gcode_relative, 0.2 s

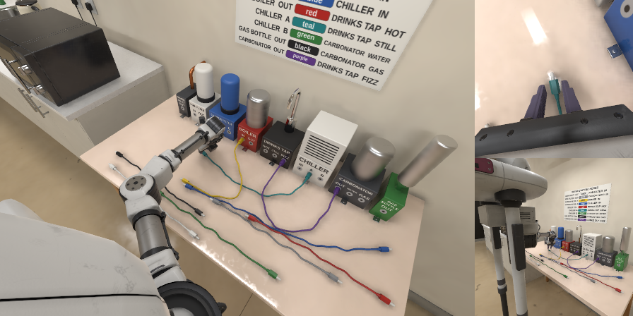R 780 448 41, 11 41 -91, 97 -23 2, 29. Base. Camera 267 -66 829, 54 35 -76, 57 -82 3

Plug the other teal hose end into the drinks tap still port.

G91 G1 X-0.2 Y0.2 Z-16.4 A0.0 B-0.1 C0.4 S28.5
